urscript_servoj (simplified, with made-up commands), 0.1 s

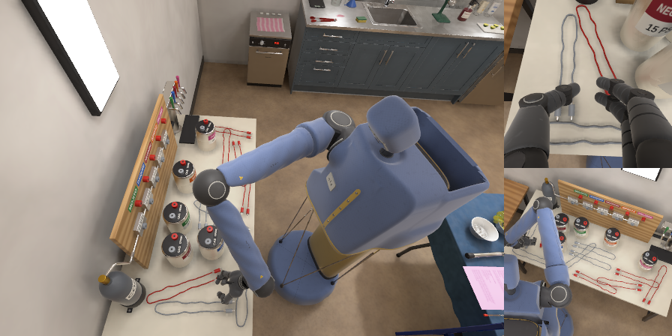R joints 97 -13 -133 106 -71 -29 -39, 655 112 129, 54 -17 -83, -32 -95 0, 27, tips 0 -25 177, 15 24 178, -15 24 178. Torso joints 816. Base. Camera 657 349 1460, -21 -53 -82, -95 29 6
servoj([1.6847, -0.2289, -2.3296, 1.8439, -1.2343, -0.5080, -0.6887])
rq_move(211)
set_thumb([0.000, -0.025, 0.177])
set_index([0.015, 0.024, 0.178])
set_middle([-0.015, 0.024, 0.178])
set_torso([0.816])
set_base([0.000, 0.000, 0.0000])

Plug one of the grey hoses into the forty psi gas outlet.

servoj([1.6890, -0.2223, -2.3251, 1.8549, -1.2398, -0.5034, -0.6728])
rq_move(210)
